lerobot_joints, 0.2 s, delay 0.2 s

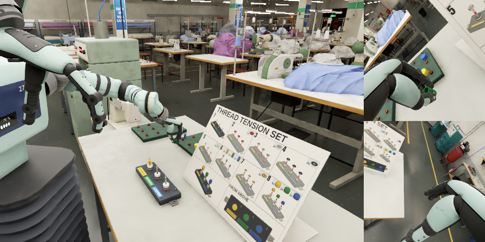R joints 105 95 -65 111 -117 98 -166, 467 -309 1225, 0 0 -100, 100 0 0, 81, tips 13 -10 103, 18 89 104, 3 90 105. L joints 48 57 -45 114 77 -130 144, 502 289 910, 3 2 -100, -70 -71 -4, 6, tips 13 -29 104, 20 -48 106, 5 -48 105. Torso joints 253. Base. Camera 664 -575 1336, -14 92 -37, 99 15 -1
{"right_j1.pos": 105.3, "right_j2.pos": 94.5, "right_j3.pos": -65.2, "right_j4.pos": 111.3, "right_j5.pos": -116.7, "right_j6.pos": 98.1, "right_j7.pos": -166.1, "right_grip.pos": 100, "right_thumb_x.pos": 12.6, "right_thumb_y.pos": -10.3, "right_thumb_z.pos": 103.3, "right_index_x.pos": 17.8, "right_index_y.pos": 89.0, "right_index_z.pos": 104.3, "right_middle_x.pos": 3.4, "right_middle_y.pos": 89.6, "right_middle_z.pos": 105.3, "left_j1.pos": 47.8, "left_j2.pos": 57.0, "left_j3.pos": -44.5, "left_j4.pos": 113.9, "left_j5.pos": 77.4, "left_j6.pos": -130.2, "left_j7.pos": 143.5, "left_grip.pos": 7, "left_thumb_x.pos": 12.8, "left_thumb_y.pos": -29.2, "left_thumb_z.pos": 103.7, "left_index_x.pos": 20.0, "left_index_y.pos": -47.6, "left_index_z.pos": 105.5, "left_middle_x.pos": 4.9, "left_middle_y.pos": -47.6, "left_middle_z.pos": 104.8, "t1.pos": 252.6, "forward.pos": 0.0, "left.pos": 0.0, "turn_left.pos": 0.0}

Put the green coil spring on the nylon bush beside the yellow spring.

{"right_j1.pos": 105.3, "right_j2.pos": 94.5, "right_j3.pos": -65.1, "right_j4.pos": 111.3, "right_j5.pos": -116.7, "right_j6.pos": 98.0, "right_j7.pos": -166.1, "right_grip.pos": 100, "right_thumb_x.pos": 12.6, "right_thumb_y.pos": -10.3, "right_thumb_z.pos": 103.3, "right_index_x.pos": 17.8, "right_index_y.pos": 89.0, "right_index_z.pos": 104.3, "right_middle_x.pos": 3.4, "right_middle_y.pos": 89.6, "right_middle_z.pos": 105.3, "left_j1.pos": 51.4, "left_j2.pos": 48.2, "left_j3.pos": -50.6, "left_j4.pos": 120.8, "left_j5.pos": 77.8, "left_j6.pos": -135.3, "left_j7.pos": 144.1, "left_grip.pos": 0, "left_thumb_x.pos": 13.0, "left_thumb_y.pos": -34.7, "left_thumb_z.pos": 102.0, "left_index_x.pos": 19.5, "left_index_y.pos": -44.8, "left_index_z.pos": 104.2, "left_middle_x.pos": 4.8, "left_middle_y.pos": -45.0, "left_middle_z.pos": 103.8, "t1.pos": 252.6, "forward.pos": 0.1, "left.pos": 0.0, "turn_left.pos": 0.0}
